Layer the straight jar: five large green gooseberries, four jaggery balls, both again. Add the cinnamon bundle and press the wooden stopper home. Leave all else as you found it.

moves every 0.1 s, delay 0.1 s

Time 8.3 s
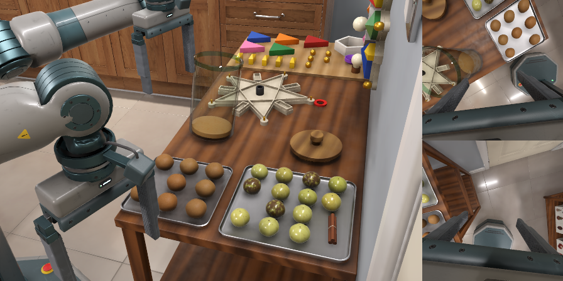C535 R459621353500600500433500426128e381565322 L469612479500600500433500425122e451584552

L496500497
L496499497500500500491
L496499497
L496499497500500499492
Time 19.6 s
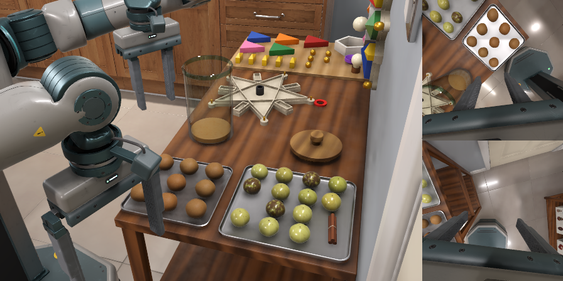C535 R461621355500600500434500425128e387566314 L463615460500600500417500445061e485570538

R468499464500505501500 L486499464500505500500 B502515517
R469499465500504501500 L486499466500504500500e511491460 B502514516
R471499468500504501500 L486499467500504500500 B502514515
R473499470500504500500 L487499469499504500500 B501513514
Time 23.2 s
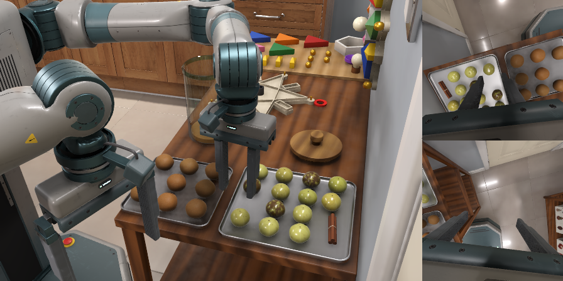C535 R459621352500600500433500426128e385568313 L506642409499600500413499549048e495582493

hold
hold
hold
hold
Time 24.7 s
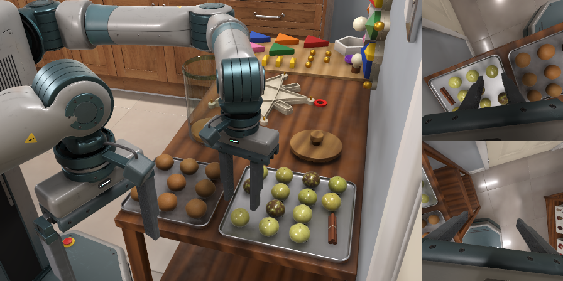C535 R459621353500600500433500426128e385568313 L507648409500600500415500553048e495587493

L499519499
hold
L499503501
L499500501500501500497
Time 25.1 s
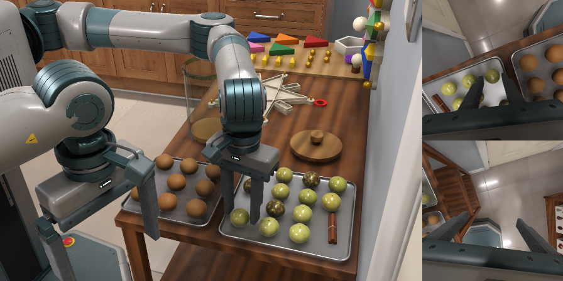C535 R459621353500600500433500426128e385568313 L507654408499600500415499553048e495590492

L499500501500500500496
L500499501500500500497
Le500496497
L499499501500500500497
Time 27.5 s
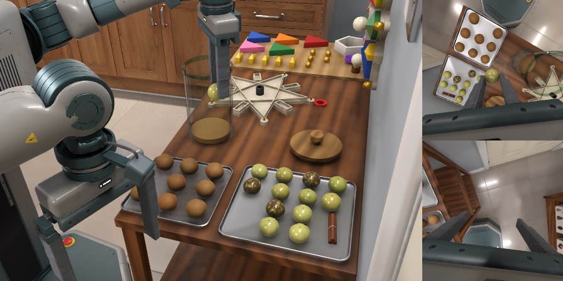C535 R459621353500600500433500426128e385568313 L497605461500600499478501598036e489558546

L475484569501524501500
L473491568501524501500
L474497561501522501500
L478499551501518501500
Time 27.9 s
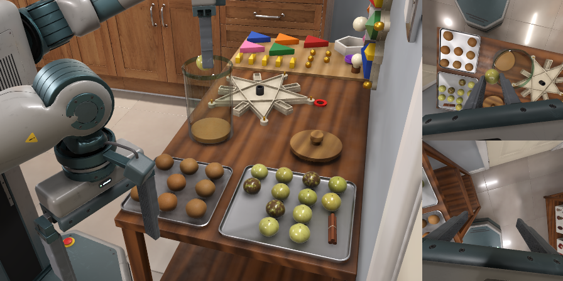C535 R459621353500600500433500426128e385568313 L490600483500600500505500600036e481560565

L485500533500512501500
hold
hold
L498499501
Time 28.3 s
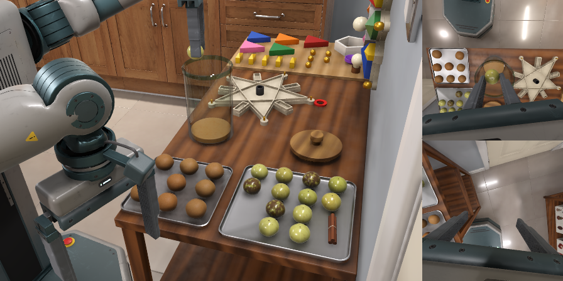C535 R459621353500600500433500426128e385568313 L486600493499600499518501598036e477562573

hold
hold
hold
hold
L498499499
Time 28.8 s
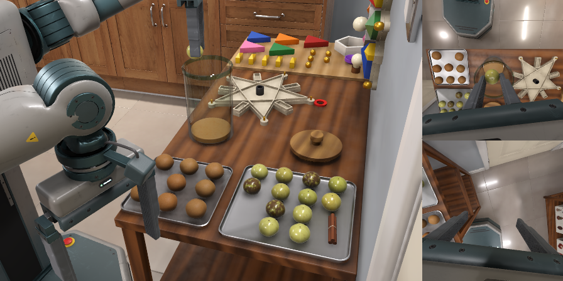C535 R459621353500600500433500426128e385568313 L486600494499600500518500598036e477562573

hold
hold
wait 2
L502503506501507499500
L505508512501514499500
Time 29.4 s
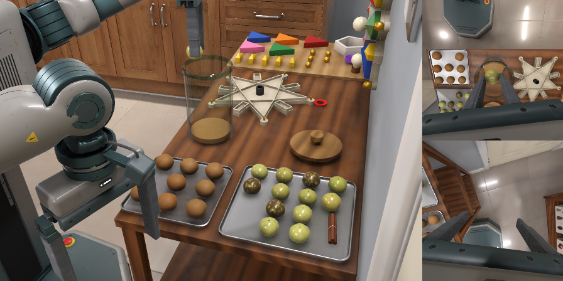C535 R459621353500600500433500426128e385568313 L486600494499600500520500598036e477562573

L507515513501520499500
L506521509500522500500
L503524504500523500500e499514506
L501526502500523500500e498511506
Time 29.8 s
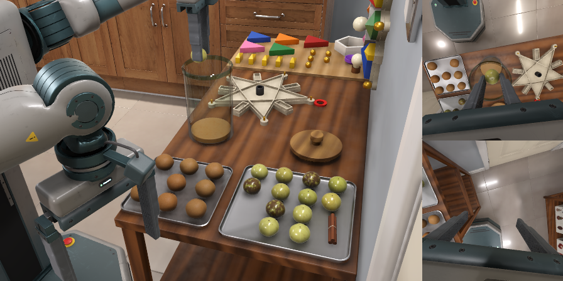C535 R459621353500600500433500426128e385568313 L488607497500600501542500591036e476567576

L499526502500523500500e498512506
L498527503500523500500
L497527502500523500500
L497527502500523500500
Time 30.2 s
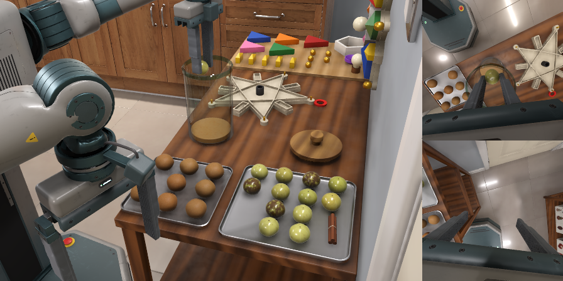C535 R459621353500600500433500426128e385568313 L488616498500600501564500577036e475571578

L497527502500522500500
L497528502500521500500
L498535501500516500500
L498542501500510499500
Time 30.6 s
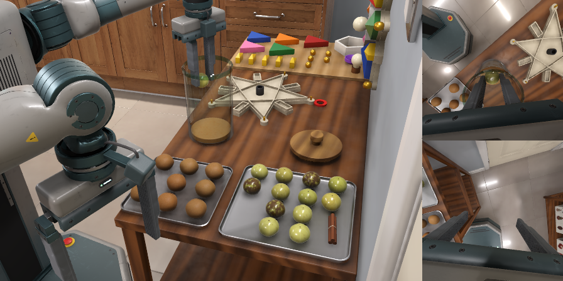C535 R459621353500600500433500426128e385568313 L488625498500600501580500560036e475576580

L498544501500505500500
L498538501
L499526501e498508504
L499514500499500499510
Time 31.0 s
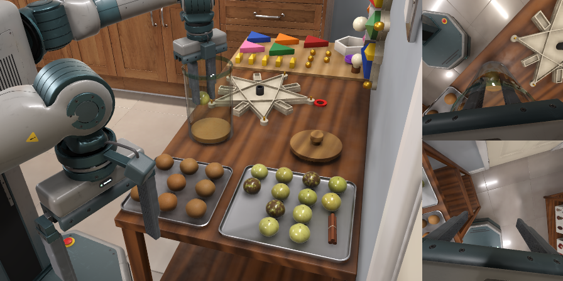C535 R459621353500600500433500426128e385568313 L488638499500600501583500556036e474581581

L499505499499500499507
hold
L499500500500500500500
hold
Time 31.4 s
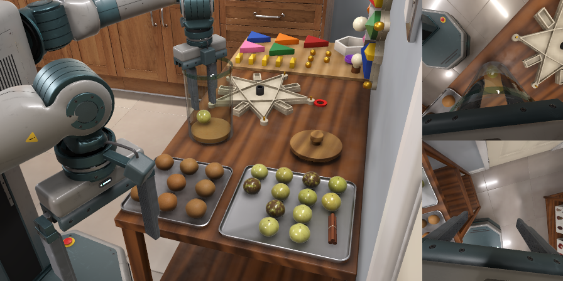C535 R459621353500600500433500426128e385568313 L488640498500600500583500556043e474581582

hold
L499480499
L500460498
L500440497
L500430497
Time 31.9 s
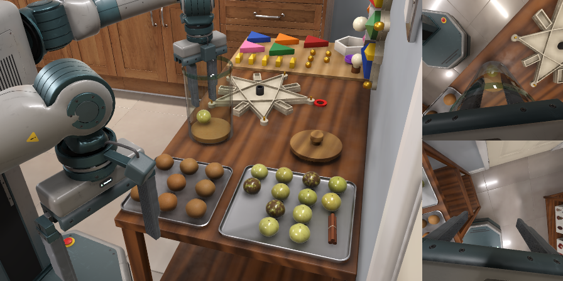C535 R459621353500600500433500426128e385568313 L488633498500600500583500556043e474578580

L500425497e507468485
L503426495500499500500
L513439482500493499500
L525455468499485498500e518468463
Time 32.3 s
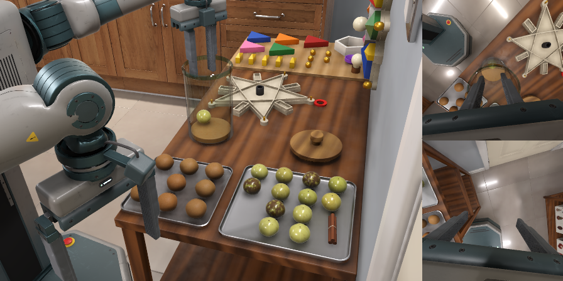C535 R459621353500600500433500426128e385568313 L489610497500600500582500557043e477568575

L536475454499479497500e521470456
L543491447498476496500e522476452
L545503444498475495500e523486450
L546512444497474494504e523494449
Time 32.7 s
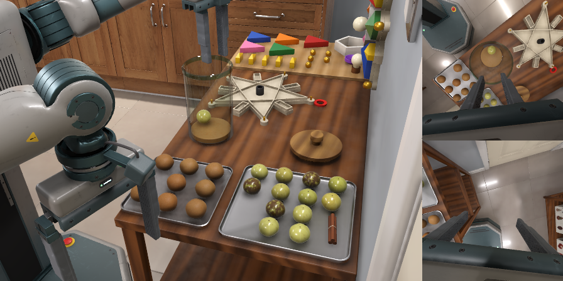C535 R459621353500600500433500426128e385568313 L500602482503600499568499574043e483560561

L545520445497474494500e522501450
L544526446496475495500e520506452
L543531446496475495500e519510452
L543534447495475495500e517512452
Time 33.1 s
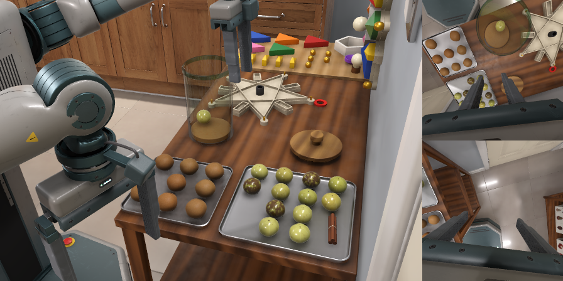C535 R459621353500600500433500426128e385568313 L514608464508600498544498590047e490560545

L543534448495475495500
L543535449495475495500
L542535449495475495500
L542535449494475495500
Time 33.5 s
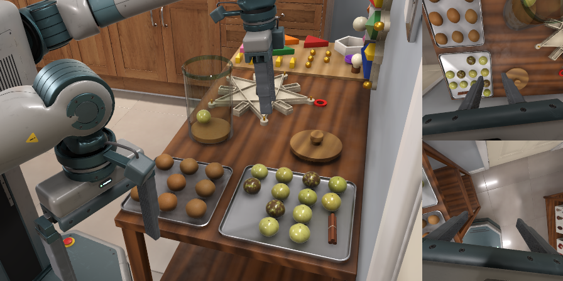C535 R459621353500600500433500426128e385568313 L528618447513599496517502598047e494564528

L542535448494475495500
L543535449493475495500e506520442
L542536450493475495500e503521442
L540538454493476495500e501522442
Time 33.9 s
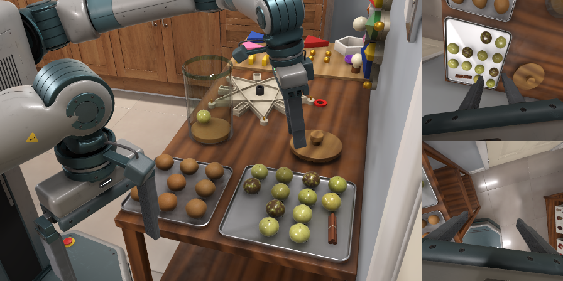C535 R459621353500600500433500426128e385568313 L541629430518598494490507599047e496570510

L534539463493479496500
L527537474494482496500
L516527486496488497500
L508515494
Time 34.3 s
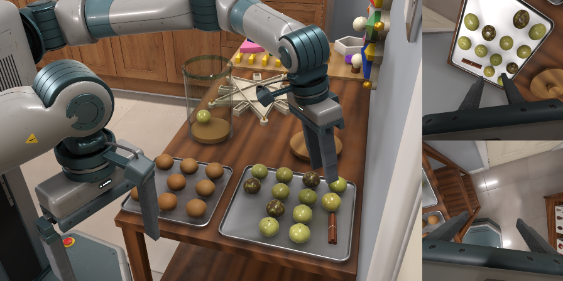C535 R459621352500600500433500426128e385568313 L552641418523597493467515593047e495577498

hold
hold
hold
hold
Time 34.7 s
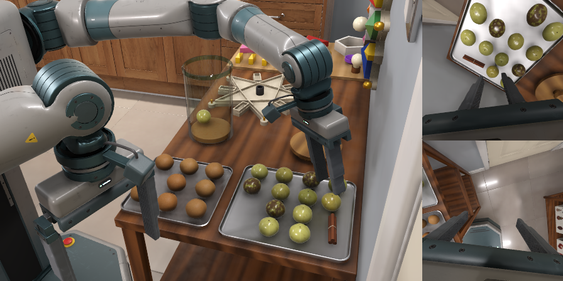C535 R459621353500600500433500426128e385568313 L553644417525597492464516592047e495578497

hold
hold
L500499502
hold
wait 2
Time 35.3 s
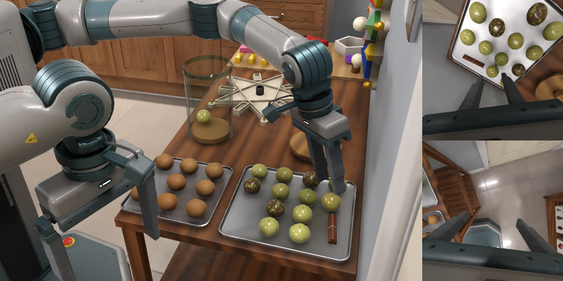C535 R459621353500600500433500426128e385568313 L554644417525597492465516592047e495578497

hold
L502511500
L505523499
L506530499
L506528499499500500500
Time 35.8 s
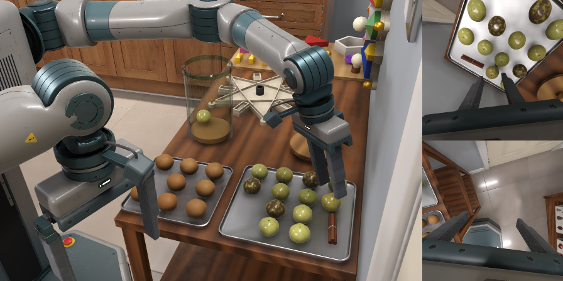C535 R459621353500600500433500426128e385568313 L555650417524597492464516592047e495581496

L503518499
L501509500
hold
L499500501500500500497
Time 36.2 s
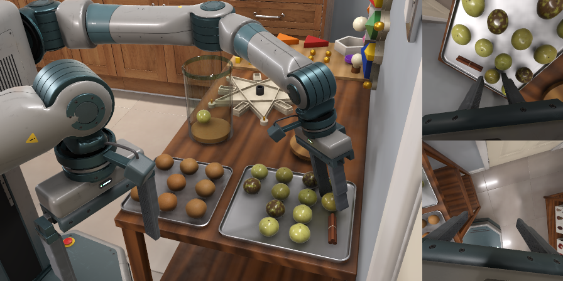C535 R459621353500600500433500426128e385568313 L556654417524597492464517592047e495584496

L499499501500500500496
hold
L499499501500500500497
hold
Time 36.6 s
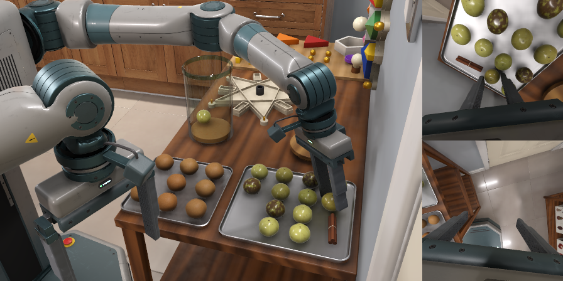C535 R459621353500600500433500426128e385568313 L556654417524597492464517592040e495584495

L499499501500500500497
hold
L499499501500500500497
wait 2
L498496501
L495483502
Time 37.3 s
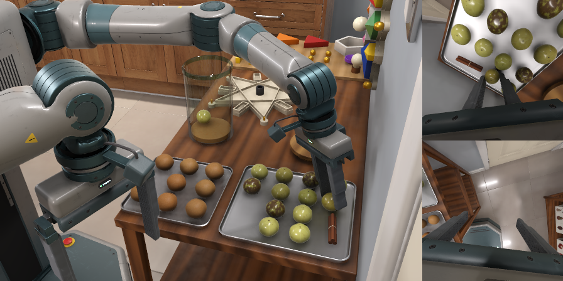C535 R459621353500600500433500426128e385568313 L556654417524597492464517592037e495584495

L491467504
L483452511500498501500e501474513
L475445519500497503500e501469521
L468448531500496504500e501469534
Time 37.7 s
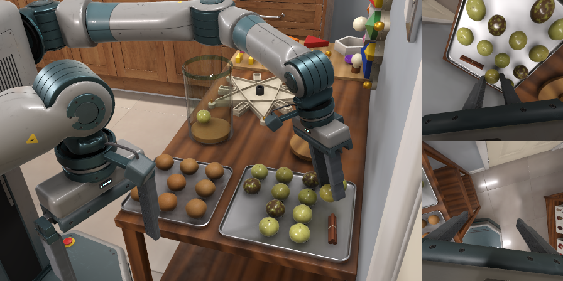C535 R459621353500600500433500426128e385568313 L553644418524597492464517592037e496577500

L463454540500496505500
L460460547501496506500
L458463550501496506500
L457463551501496506500
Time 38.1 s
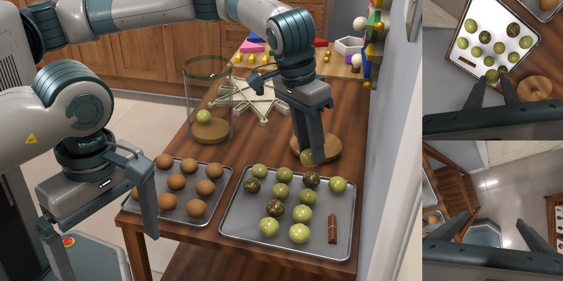C535 R459621353500600500433500426128e385568313 L542630431520598493459515590037e496569516

L457464551501495506500e493482547
L457464551501495506500e490482548
L457464551501495506500
L457464551501496506500
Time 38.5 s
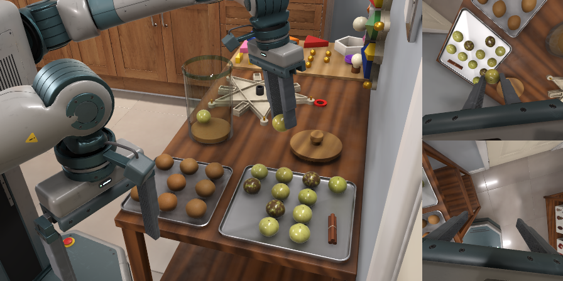C535 R459621353500600500433500426128e385568313 L529618447515599495454512588037e493563533

L457464551502496506500
L456465551502496506500
L455468550502495506500e483488541
L451472550502495506500e482490541
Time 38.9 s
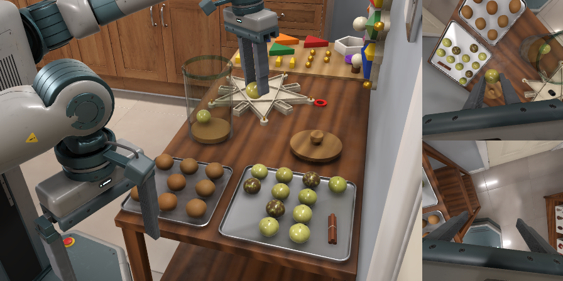C535 R459621353500600500433500426128e385568313 L516607463510599497449508586037e488559548

L448478549502495506500e481494542
L444486548502496506500e480498542
L444492545501496506500
L448496539501496505500
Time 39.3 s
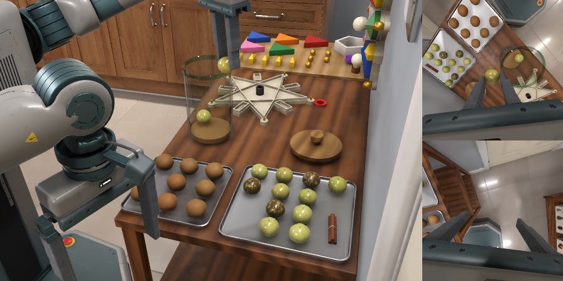C535 R459621353500600500433500426128e385568313 L500601479505600499444504583037e482558562

L456499531501497505500
L471500520
L484500511
L493499504501499502500
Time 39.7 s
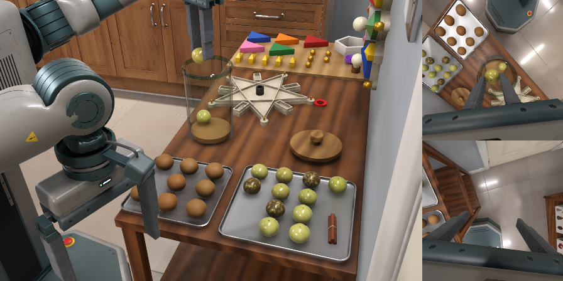C535 R459621353500600500433500426128e385568313 L487600489501600499442501581037e478559570

hold
hold
hold
L498516499
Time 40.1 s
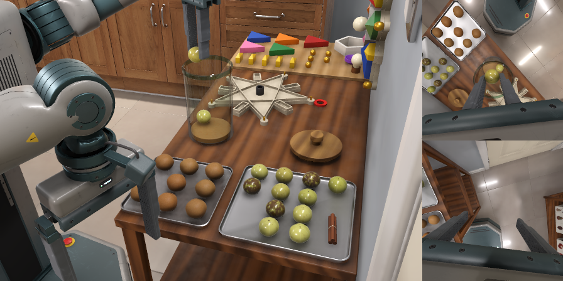C535 R459621353500600500433500426128e385568313 L487600490499600500441500581037e478559570

L498535498500499499500
L498555498e503523504
L498565498500498500500e502525507
L497570499500498500500
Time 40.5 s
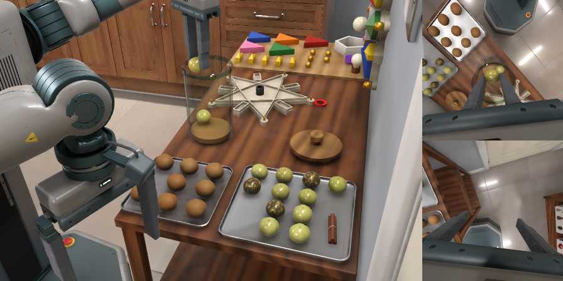C535 R459621353500600500433500426128e385568313 L486612489500600500440500580037e479565571

L497569499
L497561499
L497549499
L498531500
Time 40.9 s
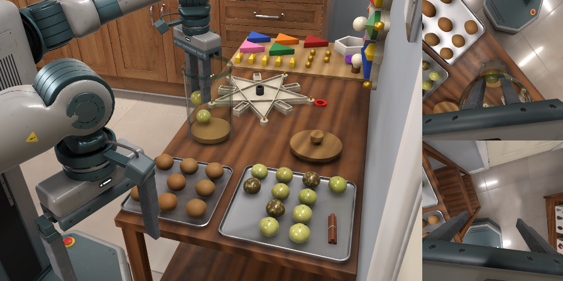C535 R459621353500600500433500426128e385568313 L486634489500600501439499579037e479574573

L498516500500500500506
L499506500
hold
hold
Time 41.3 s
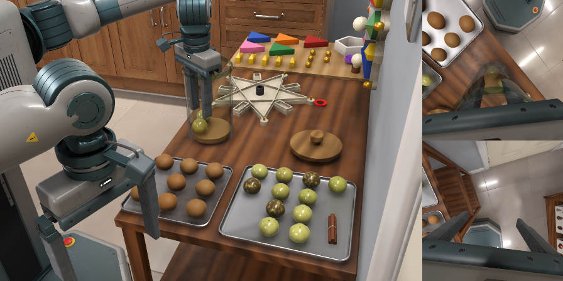C535 R459621353500600500433500426128e385568313 L486640489500600501439499579043e480576573

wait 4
L498498499
hold
hold
hold
